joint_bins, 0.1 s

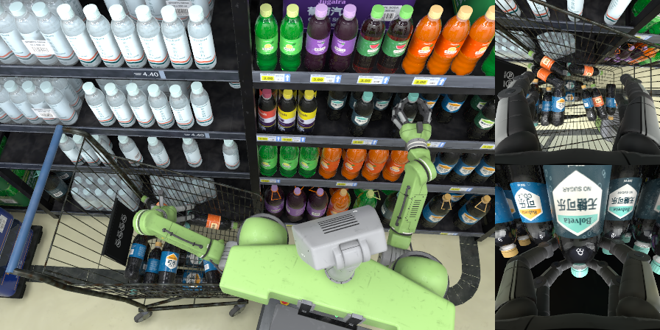R joints 1 -7 61 82 32 -55 -88, 701 -150 1227, 98 21 1, -21 98 0, 54, tips 19 -32 146, 18 38 146, -18 20 145, -18 -15 145. L joints 87 -22 80 60 88 -143 85, 223 594 949, 50 5 -86, 20 -98 6, 126, tips 18 73 147, 18 -73 147, -18 -73 146, -18 73 146. Torso joints 681. Base. Camera -250 86 2432, 43 17 -88, 27 -96 -5

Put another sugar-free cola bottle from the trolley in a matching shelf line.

128 131 127 125 128 129 127 79 128 128 128 128 128 128 128 128 128 128 128 128 128 128 128 128 128 128 128 255 128 128 128 128 128 128 128 128 128 128 128 128 128 128 128 128
